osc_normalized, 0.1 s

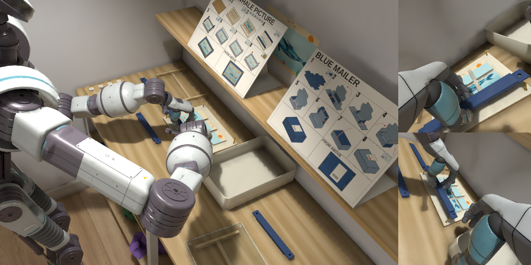R 621 -194 134, -1 0 -100, 81 58 -1, 77, tips 22 9 153, 34 107 155, 9 106 155. L 675 37 78, 3 -1 -100, -100 3 -3, 21, tips 21 -36 153, 34 -77 154, 9 -77 154. Base. Camera -12 -1177 1342, 39 62 -68, 87 -50 5

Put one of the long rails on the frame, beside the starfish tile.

[0.000, 0.000, 0.000, 0.000, 0.000, 0.000, -0.29, 0.000, 0.000, 0.000, 0.000, 0.000, 0.000, 0.000, 0.000, 0.000, -0.026, -0.003, -0.020, 0.000, 0.000, 0.000, 0.90, 0.000, 0.000, 0.000, 0.000, 0.000, 0.000, 0.000, 0.000, 0.000, 0.000, 0.000, 0.000]
